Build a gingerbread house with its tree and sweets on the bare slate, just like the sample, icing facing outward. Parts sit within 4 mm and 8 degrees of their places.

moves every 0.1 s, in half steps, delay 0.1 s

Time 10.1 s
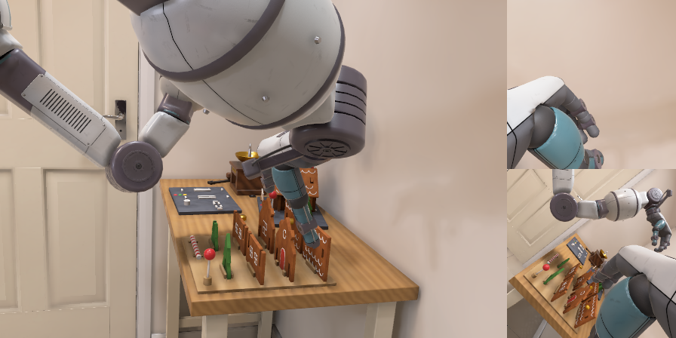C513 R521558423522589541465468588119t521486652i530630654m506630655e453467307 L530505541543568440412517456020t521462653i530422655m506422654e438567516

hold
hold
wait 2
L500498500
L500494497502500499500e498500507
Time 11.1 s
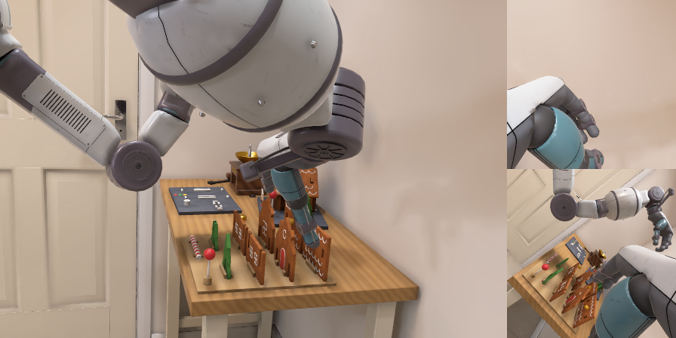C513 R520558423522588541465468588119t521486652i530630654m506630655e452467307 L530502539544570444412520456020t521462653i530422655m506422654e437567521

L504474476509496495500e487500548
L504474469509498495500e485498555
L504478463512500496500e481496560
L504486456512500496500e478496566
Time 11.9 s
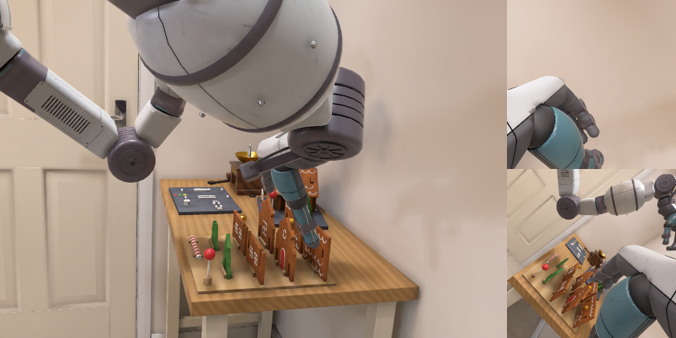C513 R521558423523588541465468588119t521486652i530630654m506630655e452467307 L532498521548577458414532460020t521462653i530422655m506422654e427564548

L492550438510506503500e460490575
L487562441508506504500e457486575
L482574445505506506500e454484574
L478586449505508509500e452482571
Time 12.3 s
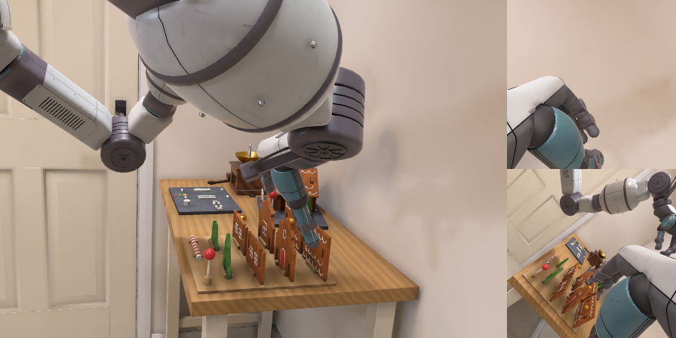C513 R521558423522588541465468588119t521486652i530630654m506630655e452467307 L529511508544581463412532465020t521462653i530422655m506422654e418561564

L474594457504508512500e452480566
L467596465503506513500e453478563
L463598473501504514500e452480558
L461596480500504513500e455480553
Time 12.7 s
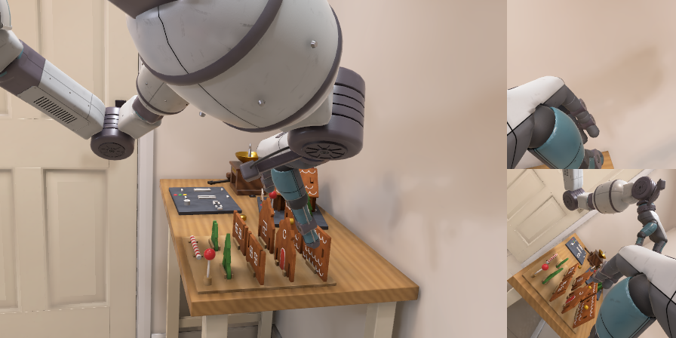C513 R520558423522588541465468588119t521486652i530630654m506630655e452467307 L521535500534587464408524469020t521462653i530422655m506422654e408557577

L462590484498504514500e459478548
L461586490498504514500e461480541
L462570494500502513500e466480534
R500502500 L465562497499500511500e471484528
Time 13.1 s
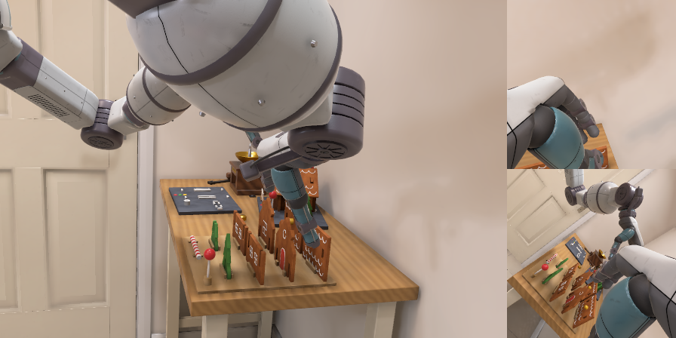C513 R520558423522588541465468588119t521486652i530630654m506630655e452467307 L512553497526589463406515471020t521462653i530422655m506422654e400553586

L473550498497500510500e477488523
L480538500499502508500e484490515
L488520501e492492509
L494508499
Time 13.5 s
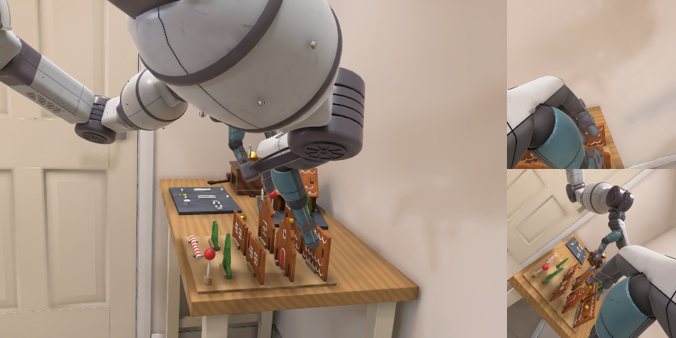C513 R521558423523588541465468588119t521486652i530630654m506630655e452467307 L509559497522590462405511471020t521462653i530422655m506422654e396551590

hold
hold
hold
L501512502
L502526503
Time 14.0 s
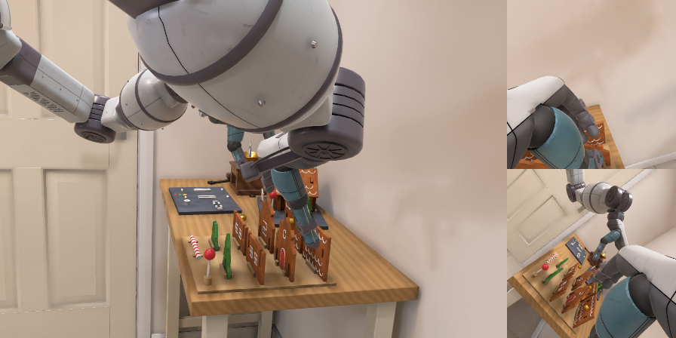C513 R521558423522588541465468588119t521486652i530630654m506630655e452467307 L509560497521590462405511471020t521462653i530422655m506422654e395551590

L502548506
L505566509
L504588512e469526496
L506600513502500499500e466526496
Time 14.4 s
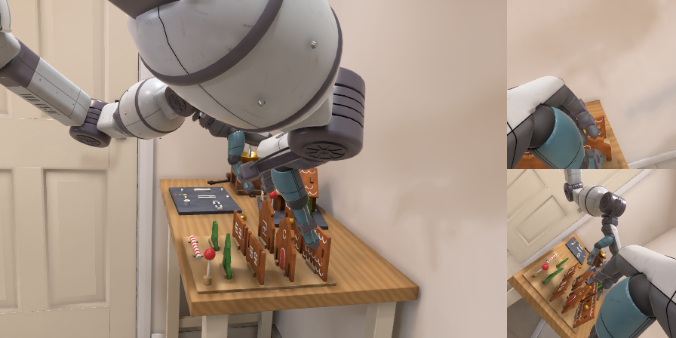C513 R521558423522588541465468588119t521486652i530630654m506630655e452467307 L509572499521590462405510471020t521462653i530422655m506422654e390556589

L504594512e469528494
L505576509e475524491
L502554506e484518492
L501532504e489510496
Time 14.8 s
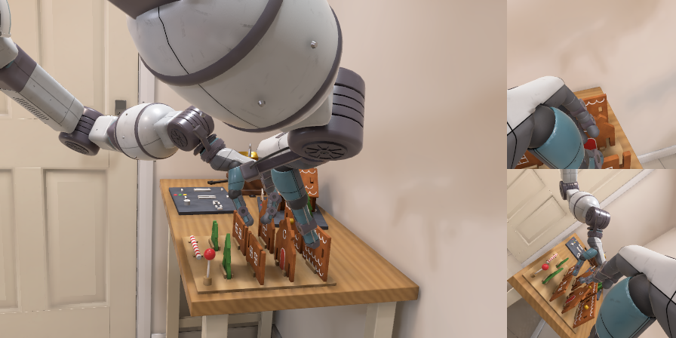C513 R521558423523588541465468588119t521486652i530630654m506630655e452467307 L510591501521590462405511472020t521462653i530422655m506422654e385561588

L500516503e496506498
Le499502498
hold
hold
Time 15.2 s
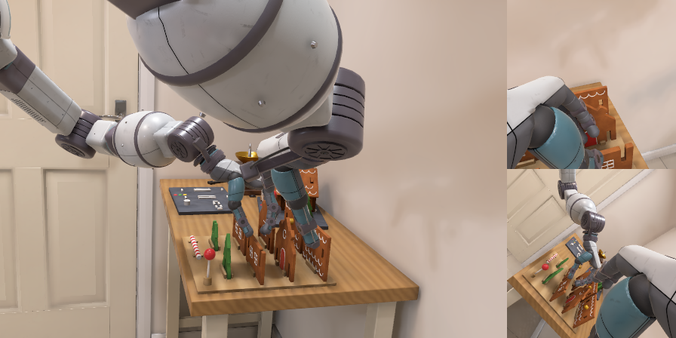C513 R521558423522588541465468588119t521486652i530630654m506630655e452467307 L510593502522590463405511471020t521462653i530422655m506422654e384561587

L500502500
hold
L501502502
hold
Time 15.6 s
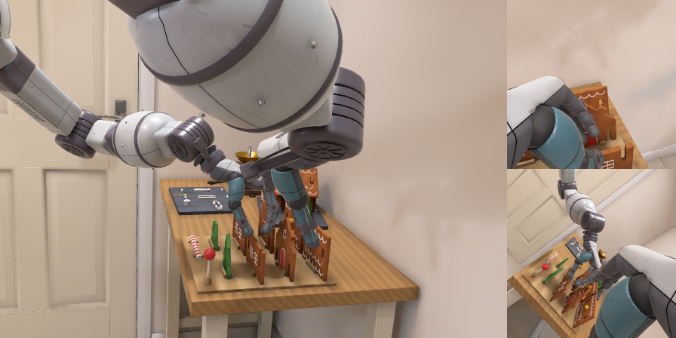C513 R521558423522588541465468588119t521486652i530630654m506630655e452467307 L511594502522590463405511471020t521462653i530422655m506422654e384562587

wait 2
L500502500
L500506500
L499514498502498499500
L497520500
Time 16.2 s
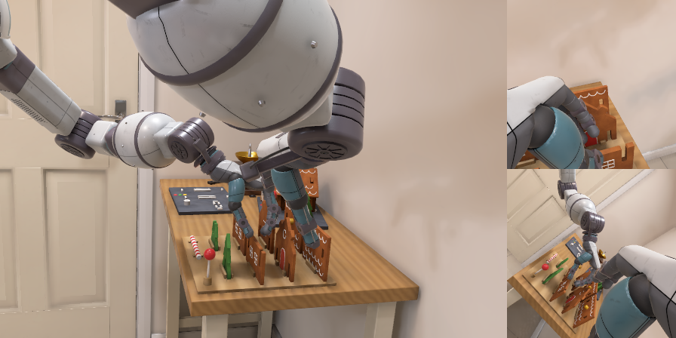C513 R521558423522588541465468588119t521486652i530630654m506630655e452467307 L510595502522590463405511471020t521462653i530422655m506422654e384562587

L498526501
L500528500
L500530500
L500526500
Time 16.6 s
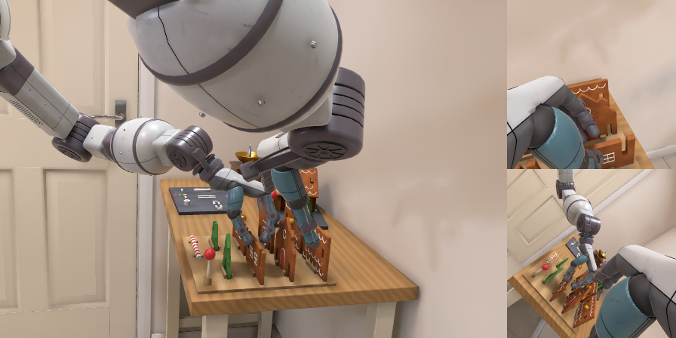C513 R521558423522588541465468588119t521486652i530630654m506630655e452467307 L510601502522590463405512471020t521462653i530422655m506422654e382565585

L500518500
L500512500e500498503
Le501496504
hold
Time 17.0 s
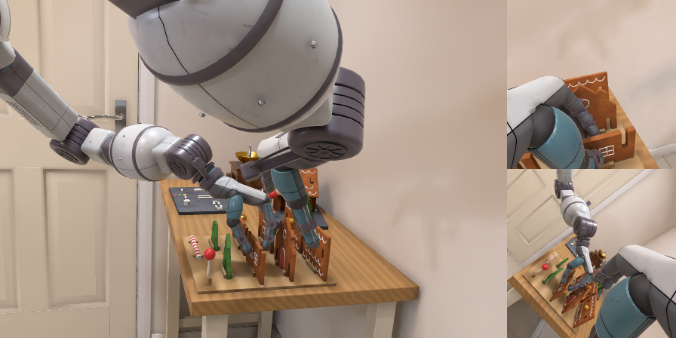C513 R521558423522588541465468588119t521486652i530630654m506630655e452467307 L510604502522590463405512471020t521462653i530422655m506422654e382565585

hold
Lt500497500i500504500m500503500
Lt500495500i500505500m500504500
Li500506500m500504500
Lt500496500i500506500m500504500
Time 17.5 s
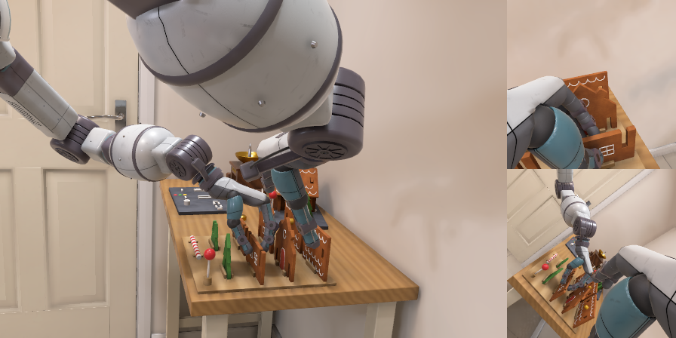C513 R521558423522588541465468588119t521486652i530630654m506630655e452467307 L510604502522590463405512471013t521459653i530426655m506425654e382565585

Lt500496500i500506500m500504500
Lt500496500i500506500m500504500
Lt500501500i500501499m500504500
Lm500505500
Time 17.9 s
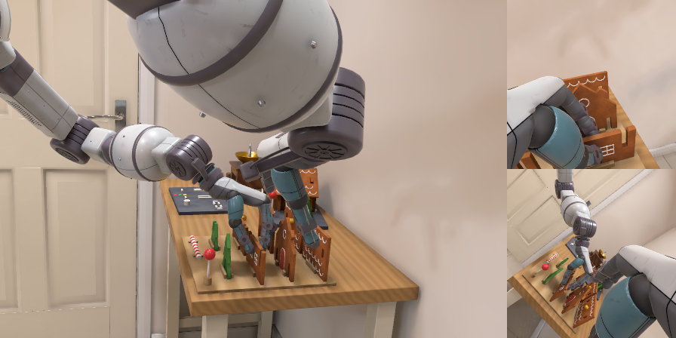C513 R521558423522588541465468588119t521486652i530630654m506630655e452467307 L510604502522590463405512471006t521457654i530431655m506430654e382565585

Lt500498499i500502499m500499500
Lt501493498i500505499m500499499
Lt501490498i500507499m500500499
Lt501489497i500508498m500503499
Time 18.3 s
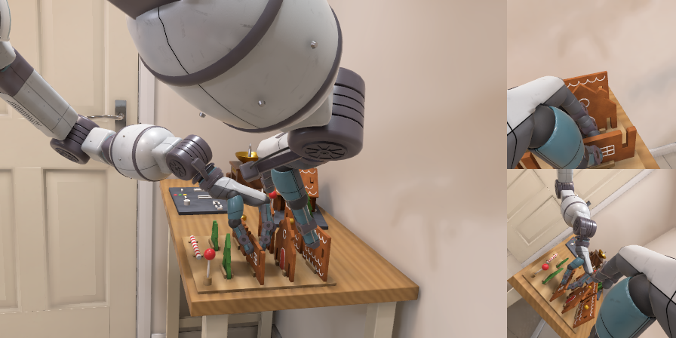C513 R521558423522588541465468588119t521486652i530630654m506630655e452467307 L510604502522590463405512471005t521456653i530432655m506430654e382565585

hold
Li499508497
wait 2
L500496500
L500488500
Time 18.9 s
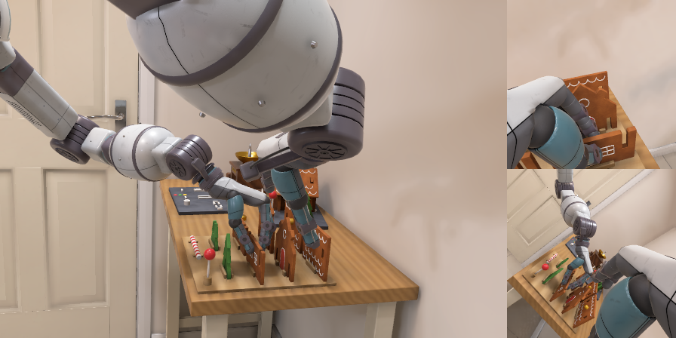C513 R521558423522588541465468588119t521486652i530630654m506630655e452467307 L510604502522590463405512471004t521456653i529433655m506431654e382565585

L500472500
L500458500500498500500
L500442500500494500500
L499428498500492500500
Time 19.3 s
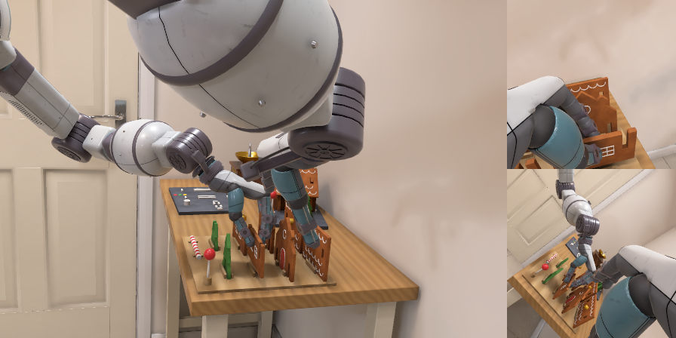C513 R521558423522588541465468588119t521486652i530630654m506630655e452467307 L510597502523590464406512469004t521456653i529433655m506431654e383563586

L499416498500490500500e527480505
L499410498500486500500e532478502
L500406500500484500500e537480499
L500408500501484502500e540480496
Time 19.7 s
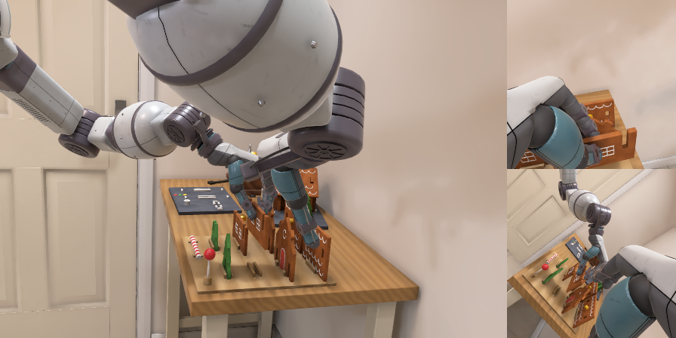C513 R521558423522588541465468588119t521486652i530630654m506630655e452467307 L510576502527590466409512459004t521456653i529433655m506431654e389560587

L498418507500484503500
L495430519498482501500
L488454540500480500500
L482474558500476500500
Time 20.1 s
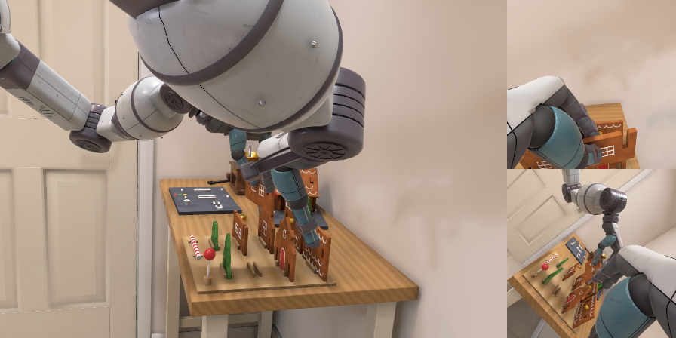C513 R521558423522588541465468588119t521486652i530630654m506630655e453467307 L509562505530590469415511449004t521456653i529433655m506431654e394556587

L475498578501472502500e461488528
L470516595501470502500e443488535
L469528603500470500500e432490536
L468534604500468500500e429492533
